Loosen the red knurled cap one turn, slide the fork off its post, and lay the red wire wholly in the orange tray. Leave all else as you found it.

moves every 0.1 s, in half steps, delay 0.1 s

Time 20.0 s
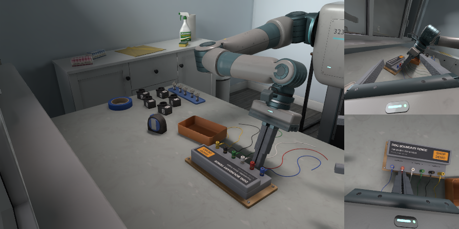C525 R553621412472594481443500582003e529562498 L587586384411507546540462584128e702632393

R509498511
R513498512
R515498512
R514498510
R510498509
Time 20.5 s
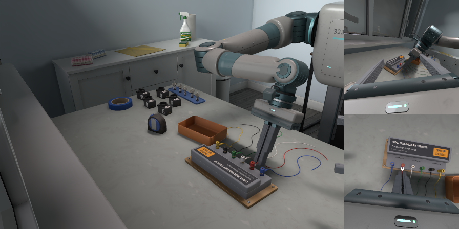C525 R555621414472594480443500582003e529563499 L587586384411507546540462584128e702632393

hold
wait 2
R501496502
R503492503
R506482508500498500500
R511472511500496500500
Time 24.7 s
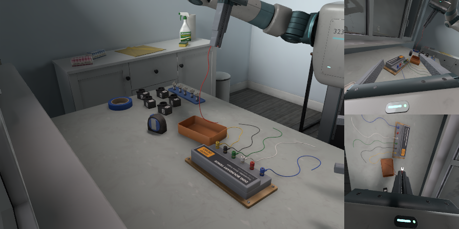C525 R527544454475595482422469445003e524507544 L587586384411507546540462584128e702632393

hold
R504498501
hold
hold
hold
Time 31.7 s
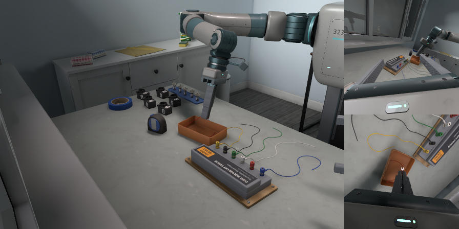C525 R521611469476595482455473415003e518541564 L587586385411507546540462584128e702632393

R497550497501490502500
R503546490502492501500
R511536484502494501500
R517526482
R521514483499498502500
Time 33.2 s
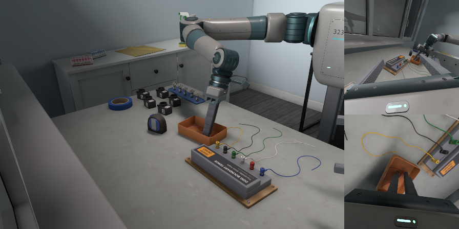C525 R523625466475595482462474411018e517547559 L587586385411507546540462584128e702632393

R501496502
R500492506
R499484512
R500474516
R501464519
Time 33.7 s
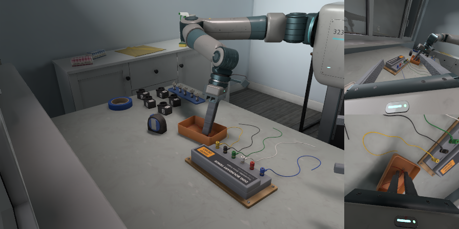C525 R523624467475595482463474411018e517547560 L587586384411507546540462584128e702632393

R503454519e503474519
R505442520500500500522
R509422519
R514406518500500500540
R516392517502500501537
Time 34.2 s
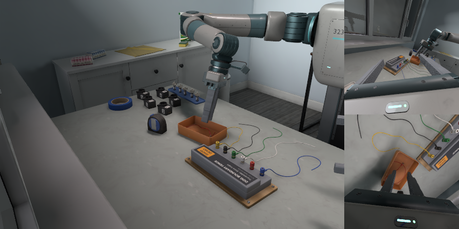C525 R523613471475595482463473411040e518542565 L587586385411507546540462584128e702632393

R519386513502500501533e506444508
R518394511
R516408511500500500508
R512432509
R509454506
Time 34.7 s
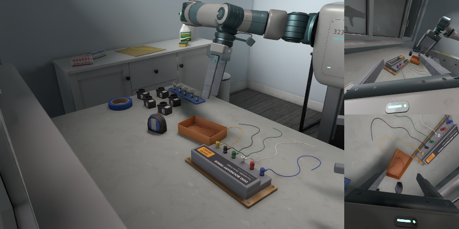C525 R527589474475595482463473411110e519531567 L587586385411507546540462584128e702632393

R505476504
hold
hold
hold
hold
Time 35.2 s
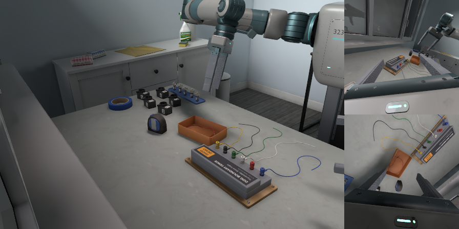C525 R527585474475595482463474411110e520529568 L587586385411507546540462584128e702632393

hold
hold
hold
hold
hold
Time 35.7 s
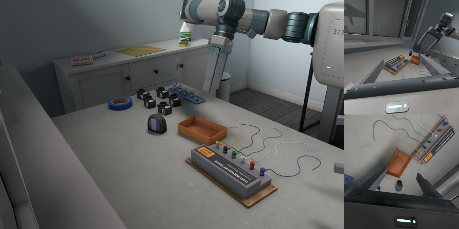C525 R527585474475595482463474411110e520529568 L587586385411507546540462584128e702632393

hold
hold
hold
hold
hold
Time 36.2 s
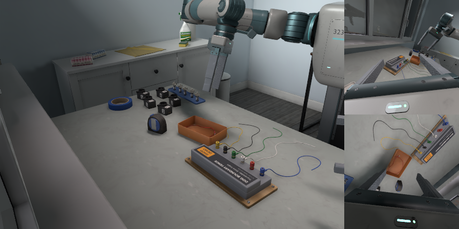C525 R527585474475595482463474411110e520529568 L587586385411507546540462584128e702632393

hold
hold
hold
hold
hold
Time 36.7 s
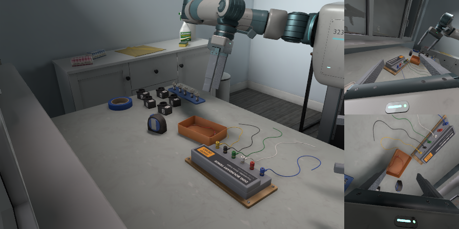C525 R527585474475595482463474411110e520529568 L587586385411507546540462584128e702632393

hold
hold
hold
hold
hold
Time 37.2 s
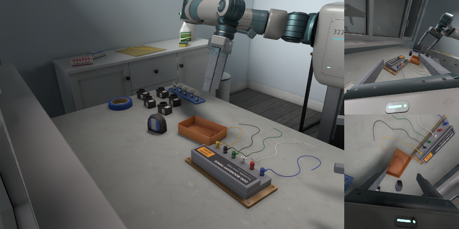C525 R527585474475595482463474411110e520529568 L587586385411507546540462584128e702632393

done
